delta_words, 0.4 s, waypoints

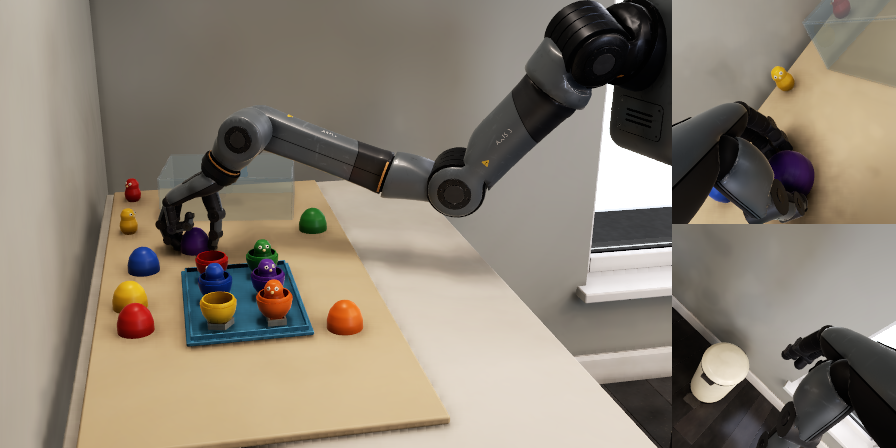R 608 396 1736, 0 100 0, -36 0 93, 96, tips 17 -13 122, 29 106 123, 6 107 125, -18 107 121. L -243 535 1389, 0 100 -1, 97 0 -23, 44, tips 17 -15 124, 26 -76 125, 6 -75 125, -13 -40 64. Base. Camera 1386, 0 34 94, 100 1 0

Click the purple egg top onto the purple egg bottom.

R right 0t500500500i500500500r500500500 L right 4 up 30 near 7 tipaway 0 close 15t501484498i499510498m500509498r500500496 B500500500
